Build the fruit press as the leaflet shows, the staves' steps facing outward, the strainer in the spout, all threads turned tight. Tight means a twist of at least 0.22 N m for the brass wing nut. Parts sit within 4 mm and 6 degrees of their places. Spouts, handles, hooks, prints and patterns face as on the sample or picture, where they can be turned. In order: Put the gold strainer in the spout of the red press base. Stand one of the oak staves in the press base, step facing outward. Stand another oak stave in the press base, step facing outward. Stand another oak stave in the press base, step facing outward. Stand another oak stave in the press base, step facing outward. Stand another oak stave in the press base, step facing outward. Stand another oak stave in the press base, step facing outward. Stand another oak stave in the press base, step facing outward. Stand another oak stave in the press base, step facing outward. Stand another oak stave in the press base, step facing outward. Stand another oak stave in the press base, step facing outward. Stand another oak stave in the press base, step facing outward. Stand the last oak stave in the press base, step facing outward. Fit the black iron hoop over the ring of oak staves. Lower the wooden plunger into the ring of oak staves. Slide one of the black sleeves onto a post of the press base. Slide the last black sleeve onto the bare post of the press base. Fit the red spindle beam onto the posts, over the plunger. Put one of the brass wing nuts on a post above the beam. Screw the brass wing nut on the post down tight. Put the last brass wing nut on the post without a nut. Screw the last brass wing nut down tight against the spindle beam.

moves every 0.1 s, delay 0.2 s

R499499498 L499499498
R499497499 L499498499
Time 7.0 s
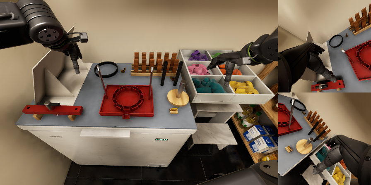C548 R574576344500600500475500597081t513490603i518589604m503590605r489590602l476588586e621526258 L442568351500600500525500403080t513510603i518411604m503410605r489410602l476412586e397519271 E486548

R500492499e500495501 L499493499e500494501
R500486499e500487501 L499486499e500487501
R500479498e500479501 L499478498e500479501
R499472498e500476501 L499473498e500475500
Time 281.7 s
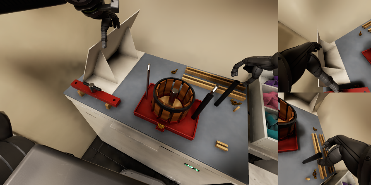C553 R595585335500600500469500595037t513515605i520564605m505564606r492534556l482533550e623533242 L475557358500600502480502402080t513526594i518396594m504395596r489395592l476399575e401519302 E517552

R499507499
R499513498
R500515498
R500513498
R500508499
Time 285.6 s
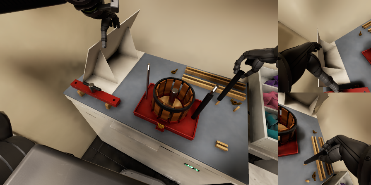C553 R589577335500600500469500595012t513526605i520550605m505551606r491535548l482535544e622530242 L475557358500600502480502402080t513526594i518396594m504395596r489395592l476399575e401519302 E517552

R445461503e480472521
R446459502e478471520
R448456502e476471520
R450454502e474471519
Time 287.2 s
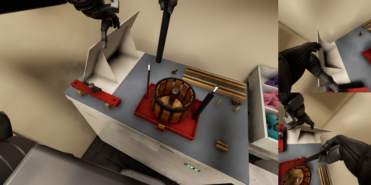C553 R515528340500600499469501595012t513526605i520550605m506551606r492536547l481535543e580495267 L475557358500600502480502402080t513526594i518396594m504395596r489395592l476399575e401519302 E517552

R496504499
R500502498
hold
hold
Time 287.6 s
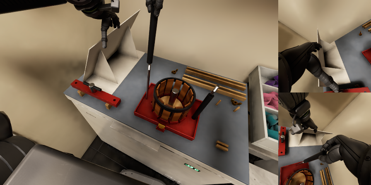C553 R509529340500600500468500595012t513526605i520550605m506551606r492536547l481535543e575494269 L475557358500600502480502402080t513526594i518396594m504395596r489395592l476399575e401519302 E517552

hold
hold
hold
R502499498
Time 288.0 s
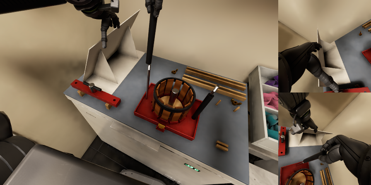C553 R509530340500600500468500595012t513526605i520550605m506551606r492536547l481535543e575494269 L475557358500600502480502402080t513526594i518396594m504395596r489395592l476399575e401519302 E517552

R502499498
hold
hold
hold
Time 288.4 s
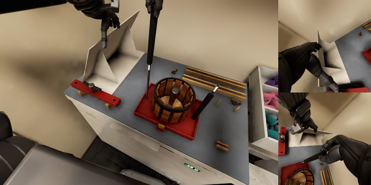C553 R509530340500600500468500595012t513526605i520550605m506551606r492536547l481535543e575494269 L475557358500600502479502402080t513526594i518396594m504395596r489395592l476399575e401519302 E517552

R502499499
R502500499
R502502499
R501503498
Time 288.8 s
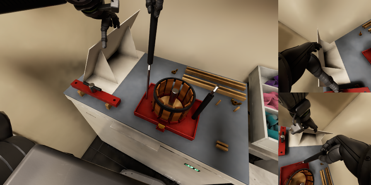C553 R509530340500600500468500595012t513526605i520550605m506551606r492536547l481535543e575494269 L475557358500600502480502402080t513526594i518396594m504395596r489395592l476399575e401519302 E517552

R501503498
R501503498
R501503498
R500504498
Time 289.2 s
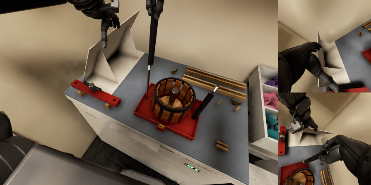C553 R509531340500600500468500595012t513526605i520550605m506551606r492536547l481535543e575495269 L475557358500600502480502402080t513526594i518396594m504395596r489395592l476399575e401519302 E517552

R499504498
R498504498
R498504498
R498504498
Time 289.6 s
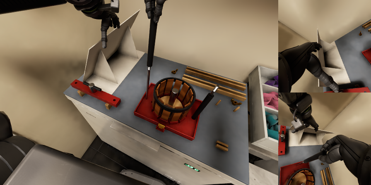C553 R509533340500600500468500595012t513526605i520550605m506551606r492536547l481535543e575495270 L475557358500600502480502402080t513526594i518396594m504395596r489395592l476399575e401519302 E517552

R497504497
R497504497
R497504497
R497504498
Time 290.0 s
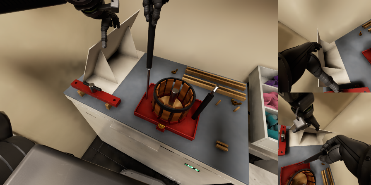C553 R508535340500600500468500595012t513526605i520550605m506551606r492536547l481535543e575495270 L475557358500600502480502402080t513526594i518396594m504395596r489395592l476399575e401519302 E517552

R498504498t501512497i499497500r500500499
R500505498
R501505498
R501504498
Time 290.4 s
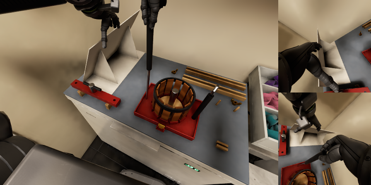C553 R507537340500600500468500595012t513526605i520551606m506552606r492536547l481535543e574495271 L475557358500600502480502402080t513526594i518396594m504395596r489395592l476399575e401519302 E517552

hold
hold
hold
R502503498
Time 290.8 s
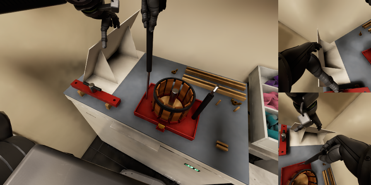C553 R507539340500600500468500595012t514526605i520551606m506552606r492536547l481535543e575496271 L475557358500600502479502402080t513526594i518396594m504395596r489395592l476399575e401519302 E517552

R503508499e501500500
R505517499
R506525499
R505534499t500511496i500496498
R503539499
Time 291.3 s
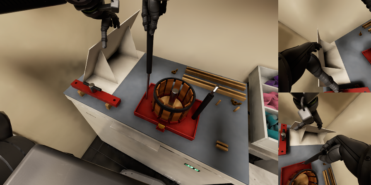C553 R507542340500600500468500595012t514526605i520551606m506552606r492536547l481535543e575496271 L475557358500600502480502402080t513526594i518396594m504395596r489395592l476399575e401519302 E517552

R502543499e499508509
R501544498
R501545498
R501545498e499517515
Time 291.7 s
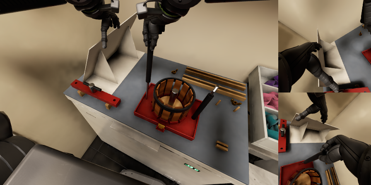C553 R508556340500600500468500595012t514526605i521551605m506552606r492536547l481535543e577499273 L475557358500600502480502402080t513526594i518396594m504395596r489395592l476399575e401519302 E517552

R501545498e501522517
R501544498e505528519
R501539498e506530519
R501532499e504525515
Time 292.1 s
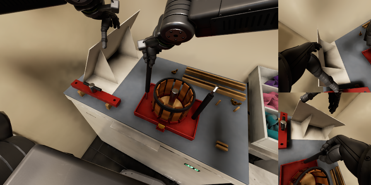C553 R509572340500600500468500595012t513526605i521550605m506551606r492536547l481535543e576504278 L475557358500600502480502402080t513526594i518396594m504395596r489395592l476399575e401519302 E517552

R500521499e501516510
R500512499e499509505
Re499504503
R501501498
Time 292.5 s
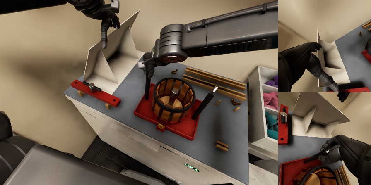C553 R509585340500600500468500595012t514526605i521550605m506551606r492536547l481535543e578513283 L475557358500600502480502402080t513526594i518396594m504395596r489395592l476399575e401519302 E517552

hold
hold
hold
R501500499t499508498i499498500m499495498
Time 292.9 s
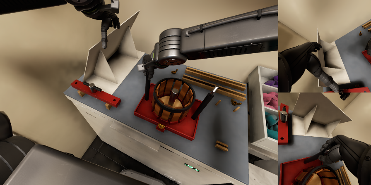C553 R509586340500600500468500595012t514526605i521550605m506551606r492536547l481535543e578513284 L475557358500600502480502402080t513526594i518396594m504395596r489395592l476399575e401519302 E517552

Rt500503500i500499500m500498500
Rt500499500i500501500m500501500
Rt500499500
Rt500499500i500502500m500502500
Rt500498500i500503500m500503500
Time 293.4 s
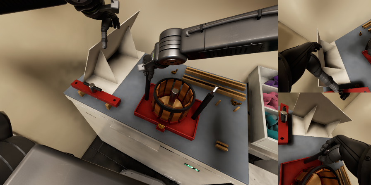C553 R509586340500600500468500595015t513524605i521551605m505552606r492536547l481535543e578513284 L475557358500600502480502402080t513526594i518396594m504395596r489395592l476399575e401519302 E517552

Rt500495500i500506500m500507500r500499501l500500501
Rt500490499i500510500m500510499l500500502
Rt499492499r500498505l500499503
Rt499496500i499506500r500499504l501498505
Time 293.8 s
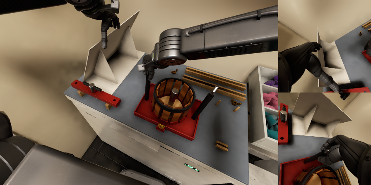C553 R509587340500600500468500595024t513521605i521556605m505558606r492535547l481535543e578513284 L475557358500600502480502402080t513526594i518396594m504395596r489395592l476399575e401519302 E517552

Rl501499503
Rr500500502l500500502
Rl500500501
Rr500500502l500500501
R500498498
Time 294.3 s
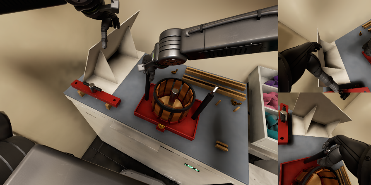C553 R509587340500600500468500595036t513515605i520564605m505564605r492534553l482533548e578513284 L475557358500600502480502402080t513526594i518396594m504395596r489395592l476399575e401519302 E517552

R500493498r500500502l501500501
R501486498
R501476499
R501467499r500500501
R503460499499501499500
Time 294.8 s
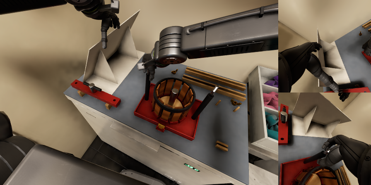C553 R509585340500600500468500595036t513515605i520564605m505564605r492534555l482533549e578513283 L475557358500600502480502402080t513526594i518396594m504395596r489395592l476399575e401519302 E517552

R507456498498502498500
R515454497497503497500e504483485
R523456496496504496500
R533466490496504496500
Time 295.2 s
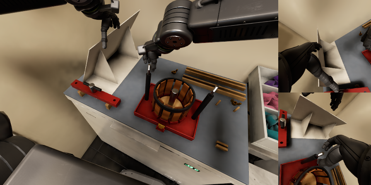C553 R509572340501600499469501595036t513515605i520564605m505564605r492534555l482533550e579508280 L475557358500600502479502402080t513526594i518396594m504395596r489395592l476399575e401519302 E517552

R541478483496504497500
R548492475498504500500e538498471
R553502470500504502500e546504465
R555508466501503503500e550509460
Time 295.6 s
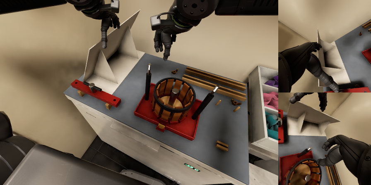C553 R520559338505600495474506596036t513515605i520564605m505564605r492534555l482533550e585503272 L475557358500600502479502402080t513526594i518396594m504395596r489395592l476399575e401519302 E517552

R556511465501503503500e550516457
R556512465501503503500e548521454
R556514466501503503500e546526452
R556516470501503502500e541530452
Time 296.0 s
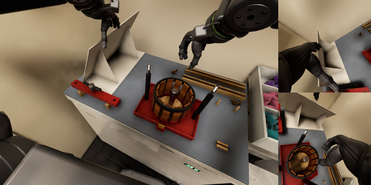C553 R539560327501600495478505597036t513515605i520564605m505564605r492534555l482533550e602506259 L475557358500600502479502402080t513526594i518396594m504395596r489395592l476399575e401519302 E517552

R556517475502503501500e535532454
R553519482502504499500
R547519488502504498500
R536516494501504498500
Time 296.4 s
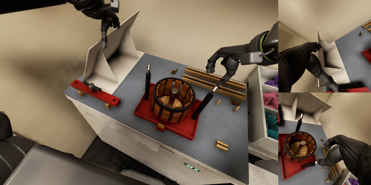C553 R558565317498600498481502598036t513515605i520564605m505564605r492534555l482533550e617516241 L475557358500600502479502402080t513526594i518396594m504395596r489395592l476399575e401519302 E517552

R525511497501503498500
R514505498
hold
R501500499
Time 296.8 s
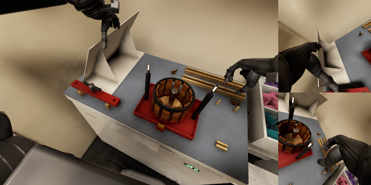C553 R573571314499600500486500599036t513515605i520564605m505564605r492534555l482533550e623525232 L475557358500600502479502402080t513526594i518396594m504395596r489395592l476399575e401520302 E517552

hold
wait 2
R499499499
R498499500
hold
